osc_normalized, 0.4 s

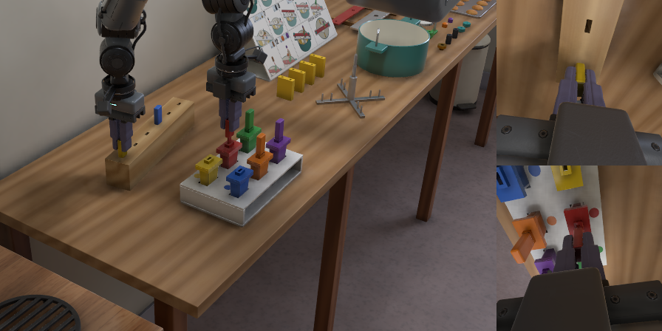R 336 64 153, -1 0 -100, 100 -6 -1, 11. L 534 188 100, 0 0 -100, -99 -11 0, 11. Base. Camera -379 1350 969, 39 -75 -53, -88 -48 4

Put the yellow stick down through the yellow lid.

[-0.002, 0.002, -0.091, -0.001, 0.000, -0.013, 0.37, 0.000, 0.000, 0.000, 0.000, 0.000, 0.000, 1.00, 0.000, 0.000, 0.000]
